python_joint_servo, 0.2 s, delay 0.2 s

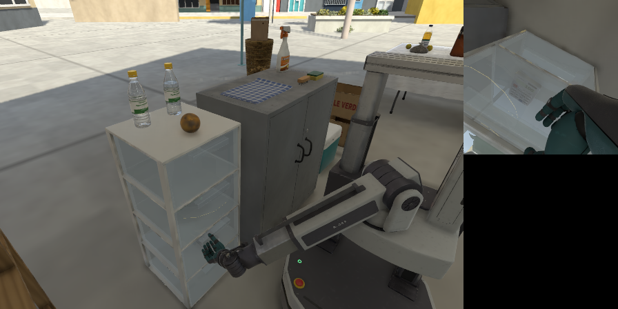R joints 40 59 110 -72 -54 -72, 369 -529 180, -25 -96 11, -2 -11 -99, 41, tips 15 19 122, 21 76 123, 4 76 123, -12 76 120, -28 78 107. Torso joints 302. Camera 870 52 1093, -63 -57 -53, -66 75 -1
arm.servo_j([0.704, 1.033, 0.110, -1.262, -0.945, -1.256])
arm.gripper.move(0.041)
arm.move_thumb(0.015, 0.019, 0.122)
arm.move_index(0.021, 0.076, 0.123)
arm.move_middle(0.004, 0.076, 0.123)
arm.move_ring(-0.012, 0.076, 0.120)
arm.move_little(-0.028, 0.078, 0.107)
torso.move(0.302)

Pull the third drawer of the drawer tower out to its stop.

arm.servo_j([0.716, 1.037, 0.114, -1.262, -0.936, -1.265])
arm.move_thumb(0.015, 0.020, 0.122)
arm.move_index(0.021, 0.074, 0.123)
arm.move_middle(0.004, 0.075, 0.123)
arm.move_ring(-0.012, 0.075, 0.120)
arm.move_little(-0.028, 0.074, 0.107)
